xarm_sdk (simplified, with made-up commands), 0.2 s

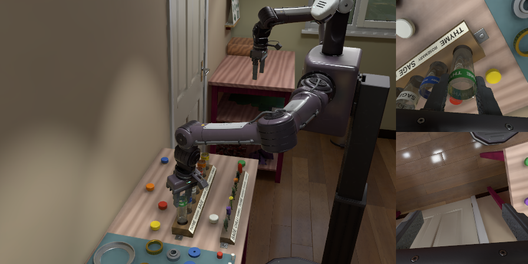R 397 -319 366, 0 0 -100, 0 100 0, 110. L 429 457 124, 15 -9 -98, 49 87 0, 35. Base. Camera -45 1392 912, 36 -82 -44, -91 -41 1
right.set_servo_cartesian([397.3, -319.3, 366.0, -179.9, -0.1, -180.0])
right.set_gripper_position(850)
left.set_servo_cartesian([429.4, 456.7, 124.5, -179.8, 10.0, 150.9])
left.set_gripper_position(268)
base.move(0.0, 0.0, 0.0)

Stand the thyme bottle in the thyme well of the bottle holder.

right.set_servo_cartesian([397.2, -319.2, 366.1, -180.0, -0.1, -180.0])
left.set_servo_cartesian([427.3, 456.7, 117.8, -179.8, 10.1, 150.9])
left.set_gripper_position(0)
base.move(0.1, 0.0, 0.0)
